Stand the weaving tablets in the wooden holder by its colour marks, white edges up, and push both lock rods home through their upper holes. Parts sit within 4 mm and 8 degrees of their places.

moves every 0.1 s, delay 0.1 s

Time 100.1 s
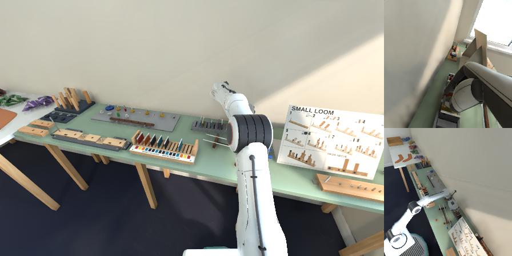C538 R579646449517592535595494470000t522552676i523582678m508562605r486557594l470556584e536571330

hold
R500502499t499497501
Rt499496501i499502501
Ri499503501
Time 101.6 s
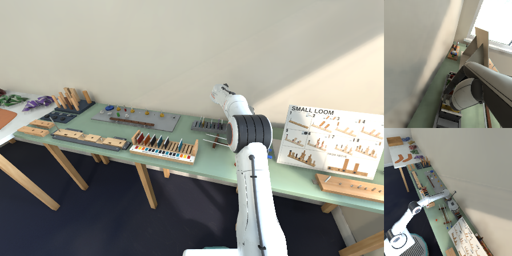C538 R579648449517592535595494470000t522556676i523576678m509562602r486557591l470556582e536571330

R498489489i501496499r500500496
R497485483m500500496r500501496l500501497
R496486479
R496489477i501495498m500500498r499502498
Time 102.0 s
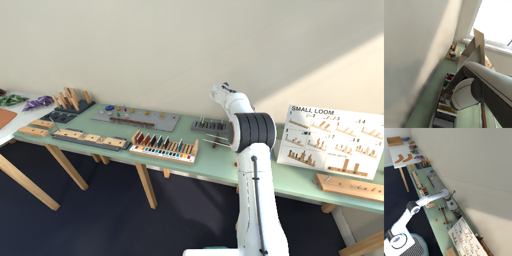C538 R577643444517592535595494470000t521556677i523576679m509562597r486558586l470558577e536564324

R496493476t501506498i501494498m500500498r499502498l500500499
R496496475t501507498m500501497r499501497l500500498
R495499474t502508497i501493498m500501496r500501497l500501497
R495501475t502508497i501491497m500501496r500501497l500501497
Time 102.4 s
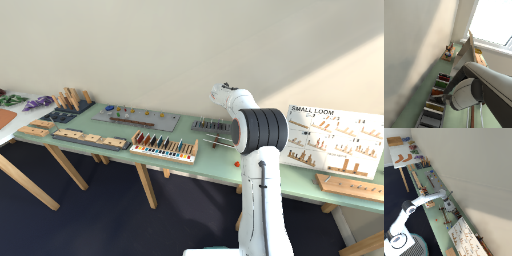C538 R575641432517592536595494470000t522557676i524576678m509563593r486559583l469558575e535557315

R495500476t501509497i501490497r500502497
R497490481t501509497m500500498
R498476487l501500499
R498465490
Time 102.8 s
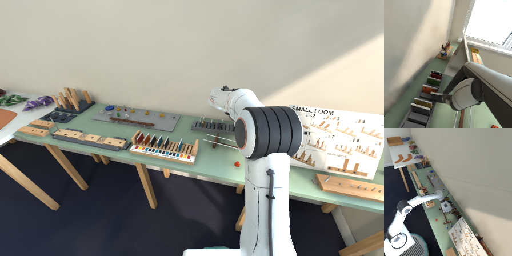C538 R574638425517592536595494470000t522556676i523576678m509564590r486561580l469559573e535551307

R496461491
R487468491t502508497i502492497m500501499
R475480491501501499500t502509497i502491497
R462490490502501499500t502510497
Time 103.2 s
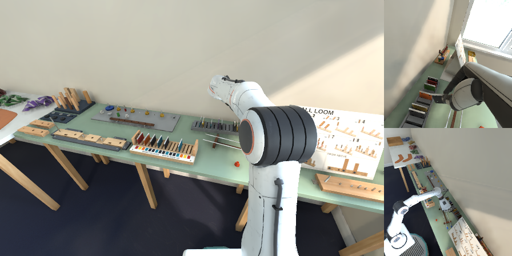C538 R567623421517592536595494470000t522556676i524575678m509564589r486561580l469559573e533548302

R452497488503501499500
R447500486503501500500
R445500486503501500500
R446499486503501500500
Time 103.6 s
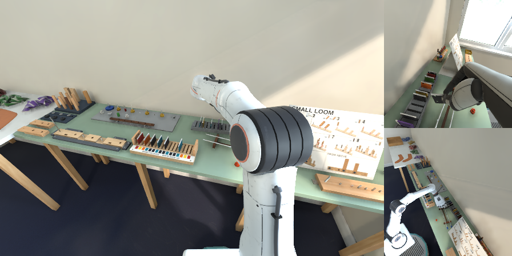C538 R548623416519590540595494468000t522557676i524576679m509564589r486561580l469559573e527547298

R447501486503500500500
R447501487503500500500
R446501487503501500500
R446500486503501500500
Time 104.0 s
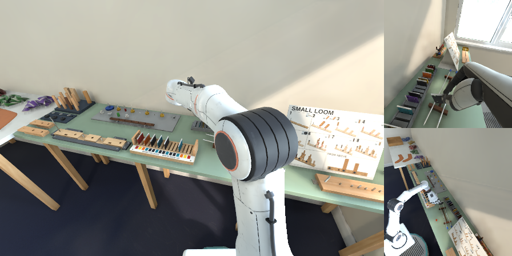C538 R525623411521587544594495467000t522557676i524576679m509564589r486561580l469559573e520548297

R447500487503500500500
R446501487503500500500
R446501487503501500500
R446501486503501500500
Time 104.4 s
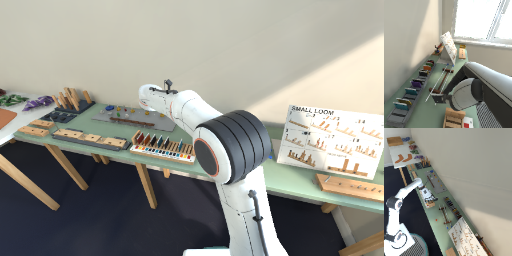C538 R501623405522585548594495465000t522557676i524576679m509564589r486561580l469559573e510551299

R446500487503500500500
R450502488503500500500
R459506490503500500500
R472515493
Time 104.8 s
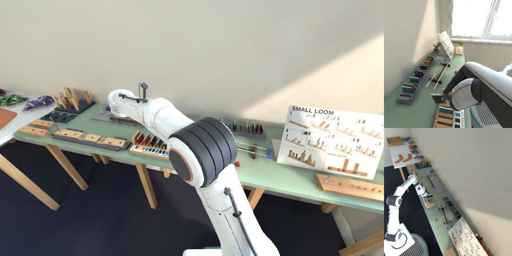C538 R479623400524582551593495464000t522557676i524576679m509564589r486561580l469559573e500557301

R484526496501499501500
R494530499501500501500
R499527499
R501519499
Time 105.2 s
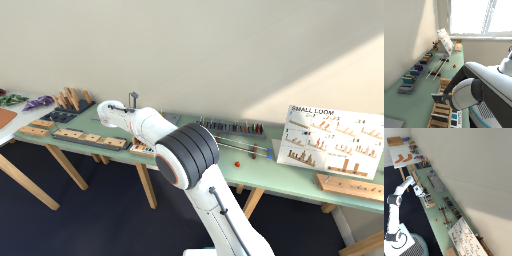C538 R472634399524581553593496463000t522557676i524576679m509564589r486561580l469559573e496561303

hold
R501500499
Rt502506498i500494498
Rt502504499i500497499m500499502r500500501l500500501
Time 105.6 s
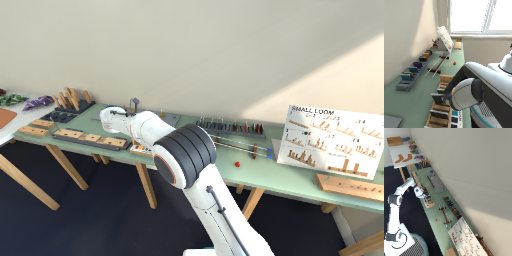C538 R472638399524581553593496464000t522557676i524576679m509564589r486561580l469559573e495561303

R501502500m500499503r500499502l501499502
R502507500498502500500m500499504r500499503l501499503
R502509500t501504499m500499503
R501508501499501501500
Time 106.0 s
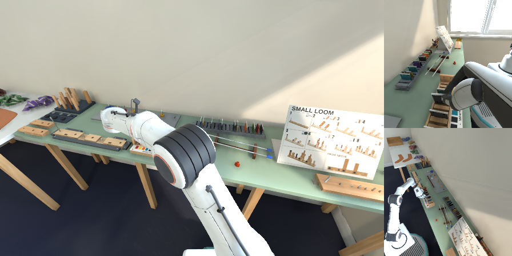C538 R472640399525582551592496462000t523556676i523577679m509563592r486560582l469558575e495563305

R501507501
R502505503500500500500m500500501r500500501l501500501
R502506501
R501508497
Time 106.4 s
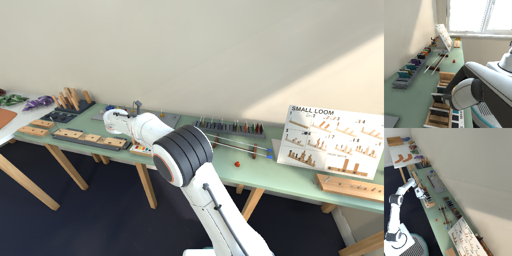C538 R473644400525583551592496462000t522556676i523576679m509563594r486560584l470558576e494564306

R499509493
R499507493
R500504494
hold
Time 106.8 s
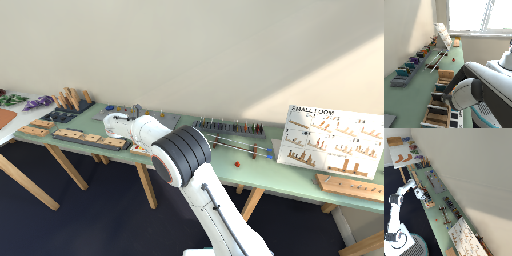C538 R472647398525583551592496462000t523556676i523577679m509563594r486560584l470558576e494564305

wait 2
Rt500502499i500498499
Rt501500500i500499500
Rt500499500i500501500
Rt500498500i500502500
Rt500497500i500503500
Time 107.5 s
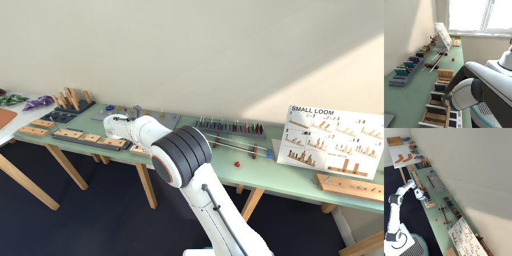C538 R472648398525583551592496462000t523555676i523577679m509563594r486560584l470558576e493564305

Rt500497500i500503500
Ri499504500m500500503r500499502l500499502
Rt499499500r500499503
Rm500500503r499501505l500499502
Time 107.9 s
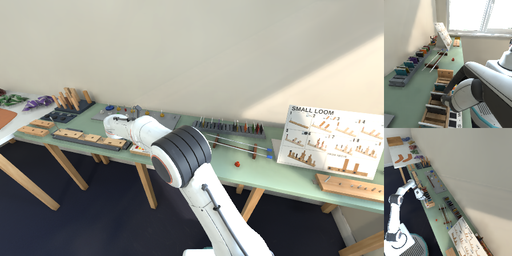C538 R472648398525583551592496462000t523552676i523581679m509563596r486559585l470557577e494564305

Rt499500500m500500503r499501505l500500502
Rm500500503r500500503l500500502
Rm500500503r500499502l500500502
R501493499t499500500m500500503r500499502l501500502
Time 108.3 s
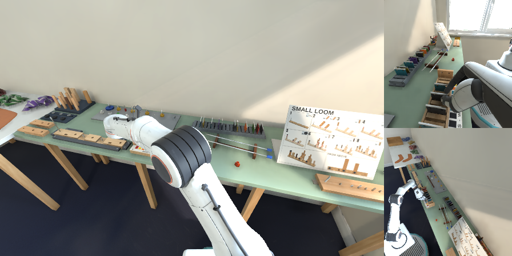C538 R472648398525583551592496462000t522552676i522582679m509563600r486559590l469557580e494564305

R501483499m500500503l501500502
R503476500i500499499m500500503r500499502l501500502
R508475502l500500502
R519481506499500500500m500499502r500499501l500499502
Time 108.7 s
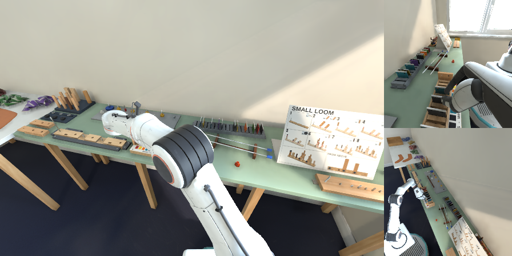C538 R473640398524583551592496462000t521552676i523582678m509563604r486558593l469557583e496561304

R532489511r500499501
R543496515499500500500l501499501
R548498516498499501500
R550498516498499501500
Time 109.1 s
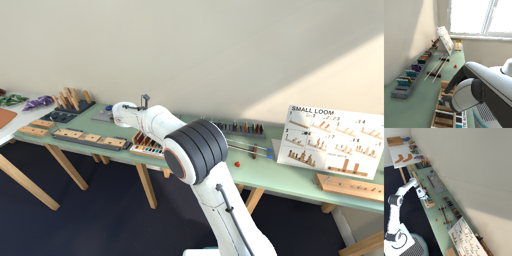C538 R487637403524584549593496463000t521551676i523581678m509562605r486557594l469555584e504556303

R550498517498499500500
R549498517498499500500
R550498517498500500500
R551499516498500500500
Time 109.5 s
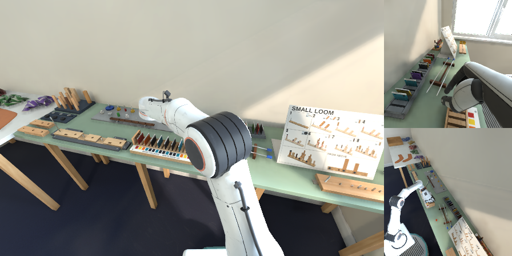C538 R509636411522586546593496464000t521551676i523581678m509562605r486557594l470555584e513553304

R550499517498499500500
R550498517498499500500
R550498517
R551499517499500500500
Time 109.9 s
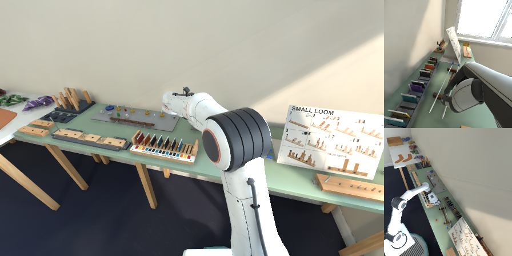C538 R530636419520588543594495466000t521551676i523581678m509562605r486557594l470555584e521552306

R551499517498500500500
R550499517498499500500
R549498518499499500500
R550498518499499500500
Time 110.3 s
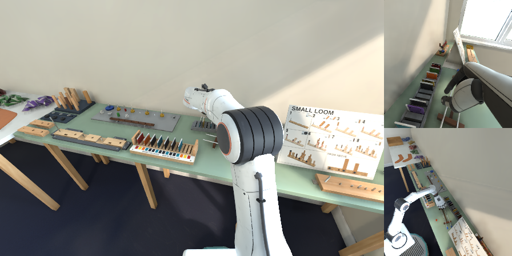C538 R552636426519589541594495467000t521552676i523581678m509562605r486557594l470555584e528553310

R550499517498499500500
R550499517
R550498518499500500500
R550499518498499500500
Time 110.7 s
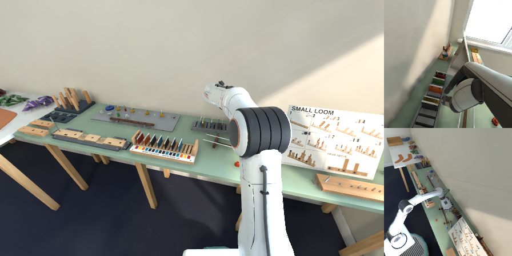C538 R574636434518591538595495468000t521551676i523581678m509562605r486557594l470555584e535557316

R549499518
R548500517499499500500
R544503515
R533507512500500500500
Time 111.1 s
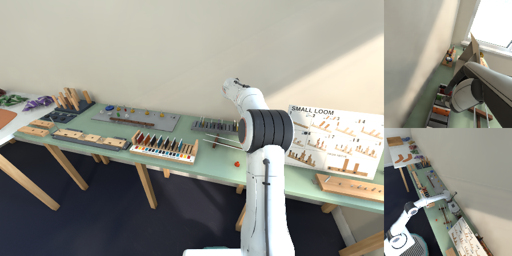C538 R595637441516592535595495470000t521552676i523581678m509562605r486557594l470555584e543564323

R519512507500500499500
R507512503
hold
hold
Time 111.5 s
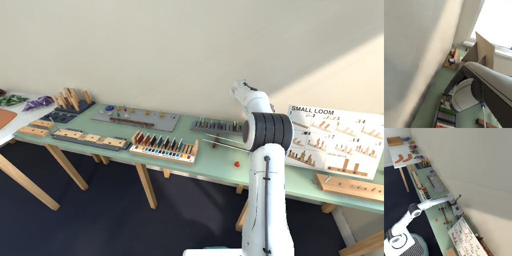C538 R602642444517593534595494470000t521552676i523581678m509562605r486557594l470555584e545567326

hold
hold
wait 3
R500502500
R500505500
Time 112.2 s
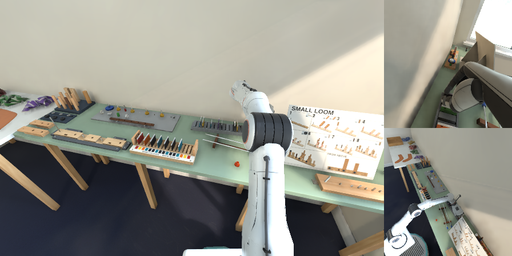C538 R602642444517592535595494470000t521552676i523581678m509562605r486557594l470555584e545567326

R500508499
R500510499
R500510499
R500508499
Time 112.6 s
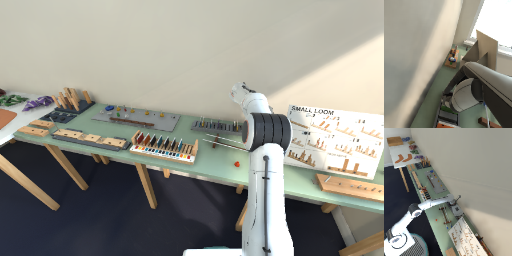C538 R602646444517592535595494470000t521552676i523581678m509562605r486557594l470555584e545568327

R500505499i500501501
Rt500497501
hold
Rt499495501
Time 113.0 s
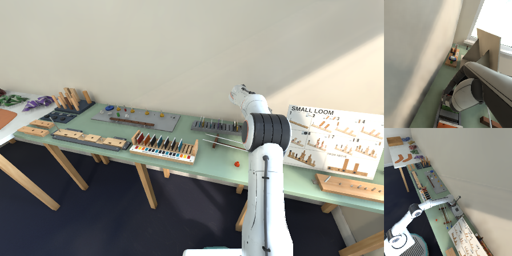C538 R602647444517592535595494470000t522554676i523580678m509562605r486557594l470555584e546568327

Rt499499501i500499501
Rt499502501i500496501
Ri500495500
Rt500504500i501494499
Rt500502499
